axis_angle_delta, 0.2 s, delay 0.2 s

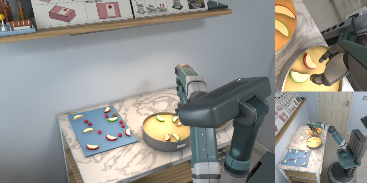R 428 -350 96, 30 18 -94, -93 27 -25, 24, tips 15 20 124, 15 74 125, 6 44 74. Base. Camera -200 635 894, 59 -63 -50, -72 -69 1

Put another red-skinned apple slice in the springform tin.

position: 3.0 3.6 1.5; rotation: 0.00 -0.45 0.89 37.2; gripper: 2.5; thumb: 0.0 -0.1 0.0; index: 0.0 0.0 0.0; middle: 0.0 -0.1 -0.1
base: 0.0 0.0 0.0
